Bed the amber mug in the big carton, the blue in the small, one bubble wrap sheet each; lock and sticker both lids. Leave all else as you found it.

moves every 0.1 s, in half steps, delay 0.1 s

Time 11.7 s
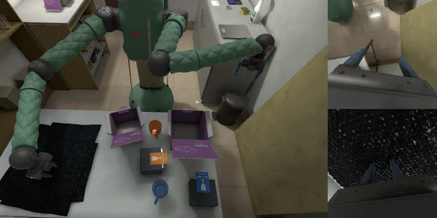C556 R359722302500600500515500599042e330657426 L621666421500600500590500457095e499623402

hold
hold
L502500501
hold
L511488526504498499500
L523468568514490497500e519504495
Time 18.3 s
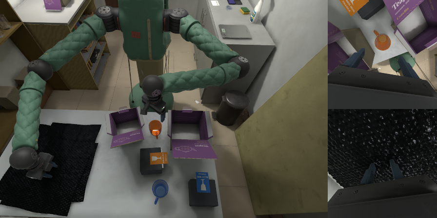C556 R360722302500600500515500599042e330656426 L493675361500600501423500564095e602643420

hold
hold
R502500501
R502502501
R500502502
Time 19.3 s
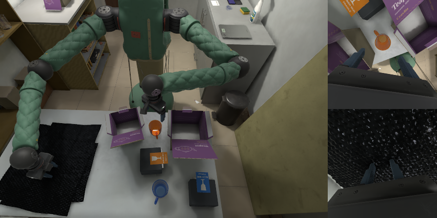C556 R360722302500600500515500599041e330657426 L493674361500600500423500564095e602643419

R501502504500500500490
R500500502500500500490
R500502502500500500490
R500502502500500502490
R503500503500500502490
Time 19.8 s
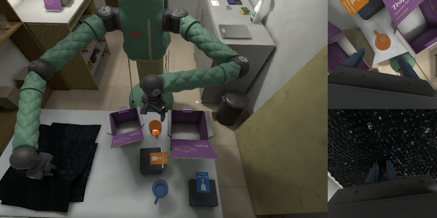C556 R360722302500600500515500599023e331657426 L493674361500600500423500564095e602643419

R503502503500500500490
R501502504500500500493
R501500504500500500493
R501500504500500500495
R500502502
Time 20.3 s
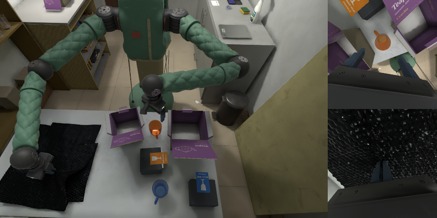C556 R360722302500600500515500599005e330657426 L493674361500600500423500564095e602643419

hold
hold
R503502503500500500490
hold
hold
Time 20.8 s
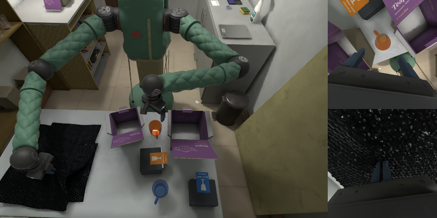C556 R360723302500600500515500599005e331657426 L493674361500600500423500564095e602643419

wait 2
L500532502
L499566502
L501588504
R503498503 L500584502
R501482504 L499582502
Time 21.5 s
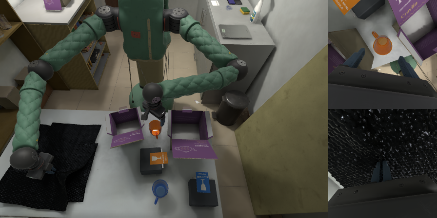C556 R360722302500600500515500599005e331656426 L492691361500600501423500564095e602651420

R500460502 L499580502
R500420502 L499584504
R503392503 L501574504498500500474
R501374504 L501554504
R503380503 L501524504
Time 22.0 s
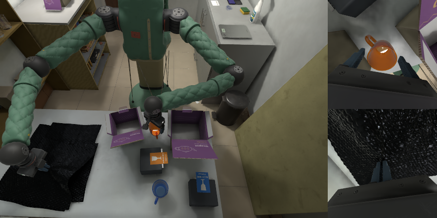C556 R360702302500600500515500599005e329648426 L492711361500600500423500564080e603660422

R507382504
R513380509
R525384518
R537388526 L502502501500500500495
R552396536500498500500
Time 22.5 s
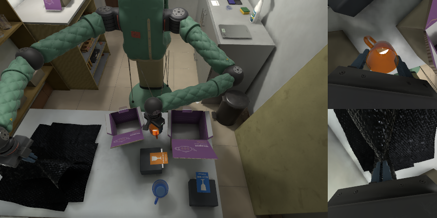C556 R365673305500600500515500599005e328635426 L492711361500600500423500564073e603661422

R561406545 L502498501
R568412549500498500500 L500484502
R572414550 L500460502e492484492
R573416552502498500500 L500420502e493464489
R573414554e517456496 L502390501
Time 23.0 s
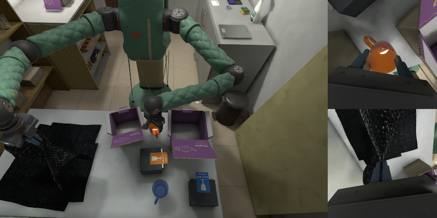C556 R381650317500600500513500599005e327626428 L492704361500600500423500564073e603656421

R574418556500496500500e518438498 L504376501500508500500
R574422556e519426501 L505378503500516500500
R580428556e524436498 L507380502500520500500
R582432556e529432499 L508384500500520500500
R585438559500498498500e528446497 L512380499500520500500e497422495
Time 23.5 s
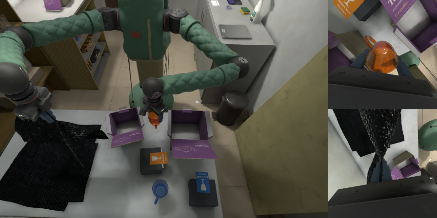C556 R401631331499600500512500599005e329607431 L493673361500600500432500573073e602642420

R583444562e529464491 L521384501500520500500e501412504
R586454565502498500500e532474486 L539388499500520500500e515406519
R591460566502498500500e535454493 L557404498500520500500e525432525
R595470567e535456493 L582424498500520500500e537460534
R595474569500498500500e536470489 L600446498500520500500e550464545
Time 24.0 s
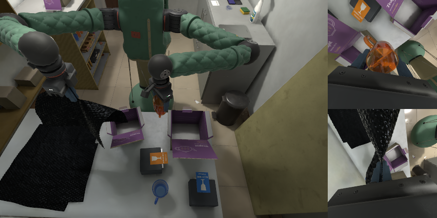C556 R424620348500600500510500599005e334594432 L505647360500600500447500585073e609621426

R595486569500496500500e538486480 L610466495500518500500e556474552
R595490569e542490479 L612478495500518500500e558496550
R593492570e544490479 L613490497500520500500e552516545
R596494571e548490476 L616494496500520500500e550520545
R594496572501498498500e550492475 L614496496500520500500e546520544
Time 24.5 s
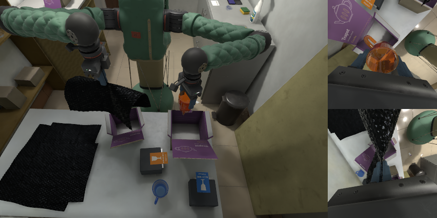C556 R450618366499600500509500600005e343588429 L535643359500600500462500593073e626619442

R592500572e553492474 L613496497500520498500e542518543
R592504572500498500500e557492473 L613498497500522498500e539520542
R592506570500498500500e561492472 L613500497500522500500e537518540
R593512570500496498500e565494472 L614504496500520500500e533520541
R591516568e566496473 L613504497500520498500e528518536
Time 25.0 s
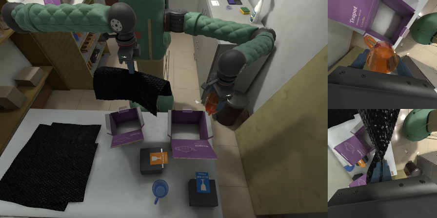C556 R475620384500600500507500600005e356584424 L566644357500600500481500598073e638623456

R591518568 L612502495500518498500e525516533
R587520567500498500500 L602500497500512500500e522514532
R589524569 L566498500500506500500
R589526569
R589530569501498498500
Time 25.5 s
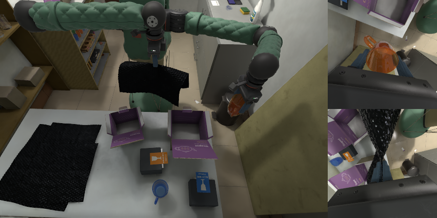C556 R497626399499600500506500600005e370581421 L587645356500600500491499600073e643625464

R587530567 L494494501
R589532567500498498500e592504481
R591532568500496500500e598502486
R589532569
R589534569
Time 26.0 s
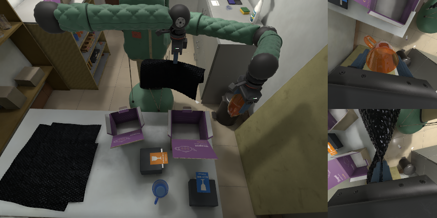C556 R523636418499600500503500600005e397580416 L587645357500600500490500600073e643626464

R587536567500498498500
R578534559
R551522541500498498500
hold
hold
